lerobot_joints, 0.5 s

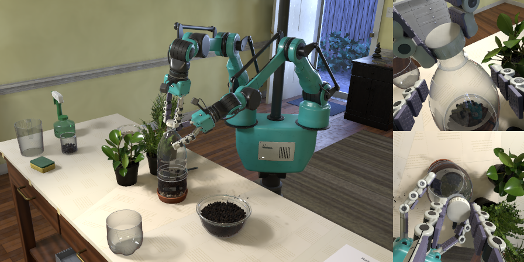R joints 21 42 80 -11 91 -162, 637 -462 315, -9 -16 -98, -61 -77 18, 33. L joints -41 47 116 40 34 134, 636 -463 235, 39 -81 -44, -90 -43 0, 90. Torso joints 238. Camera 1992 -287 833, -92 -6 -38, -7 100 1
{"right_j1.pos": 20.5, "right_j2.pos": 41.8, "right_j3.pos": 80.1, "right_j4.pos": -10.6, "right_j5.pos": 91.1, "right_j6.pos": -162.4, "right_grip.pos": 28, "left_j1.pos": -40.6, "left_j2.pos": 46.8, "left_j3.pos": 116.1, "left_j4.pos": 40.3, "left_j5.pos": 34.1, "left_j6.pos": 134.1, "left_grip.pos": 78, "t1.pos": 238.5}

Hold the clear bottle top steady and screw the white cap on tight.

{"right_j1.pos": 24.8, "right_j2.pos": 40.5, "right_j3.pos": 80.8, "right_j4.pos": -0.6, "right_j5.pos": 89.5, "right_j6.pos": -166.6, "right_grip.pos": 23, "left_j1.pos": -40.5, "left_j2.pos": 46.7, "left_j3.pos": 116.1, "left_j4.pos": 40.2, "left_j5.pos": 34.2, "left_j6.pos": 134.2, "left_grip.pos": 73, "t1.pos": 238.4}
